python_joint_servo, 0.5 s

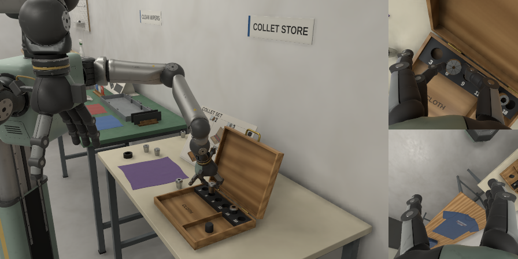R joints -16 146 13 84 -83 54 13, 481 -469 526, 0 0 -100, 0 100 0, 126, tips 0 -75 145, 23 74 147, 0 74 147, -23 74 147. L joints 90 24 -123 80 -74 -13 -44, 582 297 73, 10 42 -90, 97 -23 0, 26, tips 0 23 145, 23 -82 144, 0 -21 146, -23 -89 140. Torso joints 834. Base. Camera 882 -982 788, -26 90 -34, 96 28 -1
right.servo_j([-0.280, 2.548, 0.221, 1.470, -1.447, 0.942, 0.226])
right.gripper.move(0.126)
right.move_thumb(0.000, -0.075, 0.145)
right.move_index(0.023, 0.074, 0.147)
right.move_middle(0.000, 0.074, 0.147)
right.move_ring(-0.023, 0.074, 0.147)
left.servo_j([1.564, 0.415, -2.154, 1.396, -1.300, -0.228, -0.768])
left.gripper.move(0.026)
left.move_thumb(0.000, 0.023, 0.145)
left.move_index(0.023, -0.082, 0.144)
left.move_middle(0.000, -0.021, 0.146)
left.move_ring(-0.023, -0.089, 0.140)
torso.move(0.834)
base.move(0.000, 0.000, 0.000)

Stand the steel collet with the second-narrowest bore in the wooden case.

left.servo_j([1.527, 0.397, -2.163, 1.354, -1.270, -0.239, -0.781])
left.gripper.move(0.012)
left.move_thumb(0.000, 0.009, 0.140)
left.move_index(0.023, -0.081, 0.144)
left.move_middle(0.000, 0.001, 0.138)
left.move_ring(-0.023, -0.090, 0.140)
